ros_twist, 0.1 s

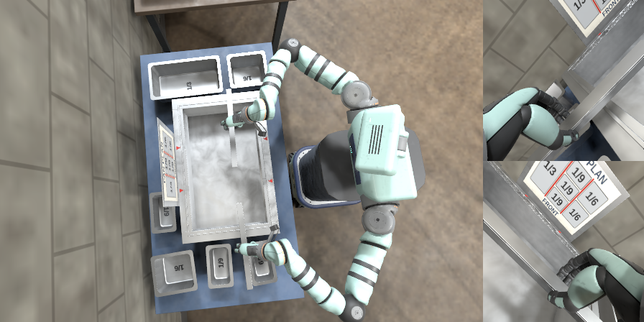R 591 -192 188, 14 -1 -99, 99 -3 14, 17, tips 13 23 104, 18 52 105, 3 53 105. L 590 276 187, 14 0 -99, -99 -1 -14, 17, tips 13 -23 105, 18 -53 105, 3 -53 105. Base. Camera 581 114 1349, -1 -14 -99, -99 11 0

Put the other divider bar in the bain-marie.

right_twist: {linear: {x: 0.016, y: 0.011, z: -0.004}, angular: {x: 0.00, y: 0.01, z: 0.44}}
right_gripper: {position: 0.002}
right_thumb: {thumb_x: 0.000, thumb_y: 0.000, thumb_z: 0.000}
right_index: {index_x: 0.000, index_y: 0.000, index_z: 0.000}
right_middle: {middle_x: 0.000, middle_y: 0.000, middle_z: 0.000}
left_twist: {linear: {x: 0.008, y: -0.061, z: 0.005}, angular: {x: 0.00, y: 0.01, z: -0.44}}
left_gripper: {position: 0.003}
left_thumb: {thumb_x: 0.000, thumb_y: 0.000, thumb_z: 0.000}
left_index: {index_x: 0.000, index_y: 0.000, index_z: 0.000}
left_middle: {middle_x: 0.000, middle_y: 0.000, middle_z: 0.000}
cmd_vel: {linear: {x: 0.000, y: 0.000}, angular: {z: 0.00}}
